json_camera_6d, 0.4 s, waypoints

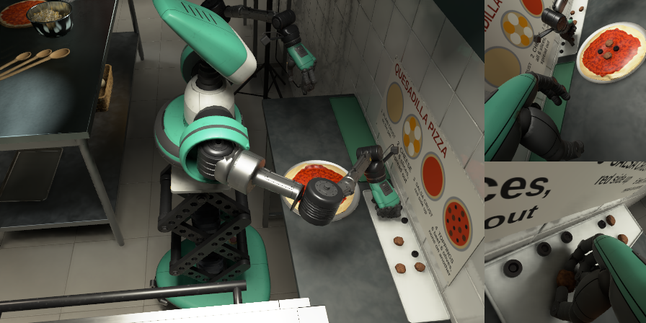R 463 165 1428, 0 67 74, 56 61 -55, 13, tips 18 26 106, 18 63 108, 7 44 71, -10 40 63, -21 39 57. L 196 -270 1513, 2 68 74, -66 -55 52, 62, tips 15 -8 124, 24 -85 125, 6 -86 125, -9 -40 66, -21 -39 59. Base. Camera 1162, -1 -68 -73
{"right": {"position": [0.463, 0.165, 1.428], "rotation": [0.826, -0.420, 0.375, 0.563, 0.613, -0.555], "gripper": 0.013, "thumb": [0.018, 0.026, 0.106], "index": [0.018, 0.063, 0.108], "middle": [0.007, 0.044, 0.071], "ring": [-0.010, 0.040, 0.063], "little": [-0.021, 0.039, 0.057]}, "left": {"position": [0.196, -0.270, 1.513], "rotation": [-0.755, 0.491, -0.434, -0.655, -0.550, 0.518], "gripper": 0.062, "thumb": [0.015, -0.008, 0.124], "index": [0.024, -0.085, 0.125], "middle": [0.006, -0.086, 0.125], "ring": [-0.009, -0.040, 0.066], "little": [-0.021, -0.039, 0.059]}, "base": [0.000, 0.000, 0.000]}

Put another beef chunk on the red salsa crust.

{"right": {"position": [0.462, 0.163, 1.426], "rotation": [0.826, -0.420, 0.375, 0.563, 0.613, -0.555], "gripper": 0.010, "thumb": [0.017, 0.027, 0.105], "index": [0.018, 0.060, 0.107], "middle": [0.007, 0.044, 0.069], "ring": [-0.011, 0.041, 0.061], "little": [-0.021, 0.039, 0.056]}, "left": {"position": [0.196, -0.270, 1.513], "rotation": [-0.755, 0.491, -0.434, -0.655, -0.550, 0.518], "gripper": 0.062, "thumb": [0.015, -0.008, 0.124], "index": [0.024, -0.086, 0.125], "middle": [0.006, -0.086, 0.125], "ring": [-0.010, -0.040, 0.065], "little": [-0.020, -0.039, 0.059]}, "base": [0.000, 0.000, 0.000]}
